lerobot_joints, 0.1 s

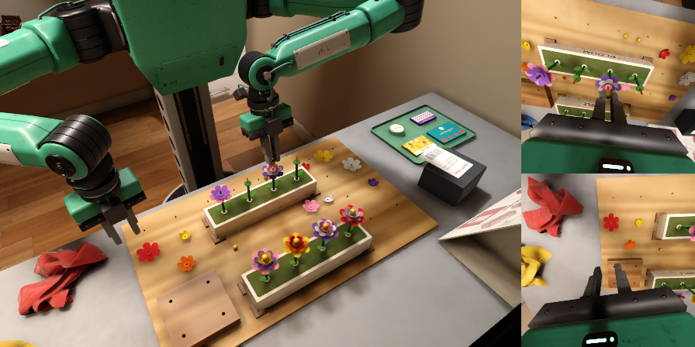R joints 96 60 -95 109 -87 89 -139, 549 -320 204, 0 0 -100, -15 99 0, 25. L joints 95 25 -100 120 77 -82 96, 483 36 171, 23 0 -97, 1 100 0, 10. Torso joints 641. Base. Camera 1005 -261 709, -64 32 -70, 49 87 -5
{"right_j1.pos": 95.7, "right_j2.pos": 59.8, "right_j3.pos": -95.1, "right_j4.pos": 109.0, "right_j5.pos": -87.4, "right_j6.pos": 89.0, "right_j7.pos": -139.4, "right_grip.pos": 23, "left_j1.pos": 95.3, "left_j2.pos": 25.4, "left_j3.pos": -99.7, "left_j4.pos": 120.2, "left_j5.pos": 76.6, "left_j6.pos": -82.3, "left_j7.pos": 96.1, "left_grip.pos": 9, "t1.pos": 640.6, "forward.pos": 0.0, "left.pos": 0.0, "turn_left.pos": 0.0}

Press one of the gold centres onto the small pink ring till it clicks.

{"right_j1.pos": 95.7, "right_j2.pos": 59.8, "right_j3.pos": -95.1, "right_j4.pos": 109.0, "right_j5.pos": -87.4, "right_j6.pos": 89.0, "right_j7.pos": -139.4, "right_grip.pos": 23, "left_j1.pos": 94.5, "left_j2.pos": 25.1, "left_j3.pos": -100.2, "left_j4.pos": 120.0, "left_j5.pos": 75.4, "left_j6.pos": -81.9, "left_j7.pos": 96.4, "left_grip.pos": 0, "t1.pos": 640.6, "forward.pos": -0.2, "left.pos": 0.1, "turn_left.pos": 0.0}
